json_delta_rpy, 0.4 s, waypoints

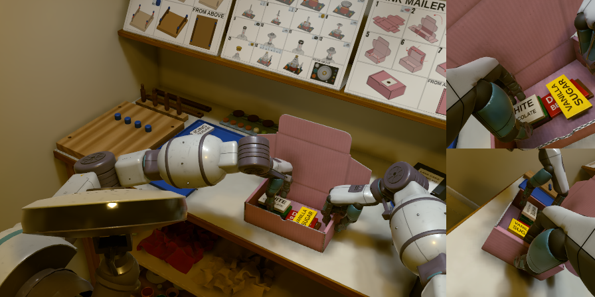R 820 -178 867, 0 15 -99, -2 99 15, 0, tips 21 51 153, 24 76 154, 9 56 78. L 814 6 887, 2 0 -100, -100 -2 -2, 46, tips 21 -19 154, 30 -86 155, 6 -87 154. Base. Camera -223 -468 1852, 69 44 -57, 54 -84 0

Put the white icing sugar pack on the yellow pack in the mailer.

{"right": {"position": {"x": -0.2, "y": -0.1, "z": 0.0}, "rotation": {"roll": 0.0, "pitch": 0.0, "yaw": -0.4}, "thumb": {"thumb_x": 0.7, "thumb_y": 7.5, "thumb_z": -1.8}, "index": {"index_x": 0.6, "index_y": -6.6, "index_z": -2.4}, "middle": {"middle_x": 0.0, "middle_y": 0.0, "middle_z": 0.1}}, "left": {"position": {"x": -2.4, "y": 28.9, "z": 56.7}, "grip": 0.48, "thumb": {"thumb_x": 1.0, "thumb_y": 3.2, "thumb_z": 0.0}, "index": {"index_x": 0.0, "index_y": -9.3, "index_z": 0.0}, "middle": {"middle_x": 0.0, "middle_y": -8.5, "middle_z": 0.2}}, "base": {"forward": 0.0, "left": -0.1, "turn_left": 0.0}}
